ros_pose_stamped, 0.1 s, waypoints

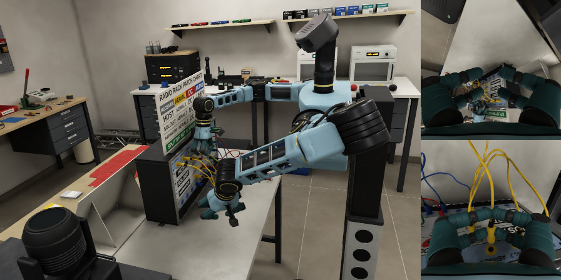R 512 11 1037, 2 21 -98, -1 98 21, 0, tips 19 -5 107, 19 7 108, -19 12 108, -19 -12 108. L 315 364 1045, 34 -43 -84, 79 61 1, 21, tips 19 18 109, 19 -19 109, -19 -19 109, -19 19 109. Base. Camera 15 1094 1607, 36 -85 -38, -93 -36 -8
right_pose: {position: {x: 0.5122, y: 0.0106, z: 1.0369}, orientation: {x: -0.003, y: 0.994, z: 0.104, w: 0.011}}
right_gripper: {position: 0.0000}
right_thumb: {thumb_x: 0.0186, thumb_y: -0.0052, thumb_z: 0.1073}
right_index: {index_x: 0.0186, index_y: 0.0066, index_z: 0.1078}
right_middle: {middle_x: -0.0186, middle_y: 0.0120, middle_z: 0.1077}
right_ring: {ring_x: -0.0186, ring_y: -0.0116, ring_z: 0.1079}
left_pose: {position: {x: 0.3153, y: 0.3642, z: 1.0447}, orientation: {x: 0.422, y: 0.861, z: -0.123, w: 0.257}}
left_gripper: {position: 0.0208}
left_thumb: {thumb_x: 0.0186, thumb_y: 0.0184, thumb_z: 0.1091}
left_index: {index_x: 0.0186, index_y: -0.0186, index_z: 0.1088}
left_middle: {middle_x: -0.0186, middle_y: -0.0188, middle_z: 0.1089}
left_ring: {ring_x: -0.0186, ring_y: 0.0187, ring_z: 0.1087}
base: {forward: 0.0000, left: 0.0000, turn_left: 0.000}

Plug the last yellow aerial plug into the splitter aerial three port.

right_pose: {position: {x: 0.5244, y: 0.0096, z: 1.0383}, orientation: {x: 0.000, y: 0.994, z: 0.105, w: 0.013}}
right_gripper: {position: 0.0010}
right_thumb: {thumb_x: 0.0186, thumb_y: 0.0011, thumb_z: 0.1025}
right_index: {index_x: 0.0186, index_y: -0.0042, index_z: 0.0987}
right_middle: {middle_x: -0.0186, middle_y: 0.0010, middle_z: 0.0993}
right_ring: {ring_x: -0.0186, ring_y: -0.0008, ring_z: 0.0992}
left_pose: {position: {x: 0.3149, y: 0.3642, z: 1.0448}, orientation: {x: 0.422, y: 0.861, z: -0.123, w: 0.257}}
left_gripper: {position: 0.0205}
left_thumb: {thumb_x: 0.0186, thumb_y: 0.0182, thumb_z: 0.1090}
left_middle: {middle_x: -0.0186, middle_y: -0.0181, middle_z: 0.1087}
left_ring: {ring_x: -0.0186, ring_y: 0.0187, ring_z: 0.1086}
base: {forward: 0.0000, left: -0.0006, turn_left: 0.000}
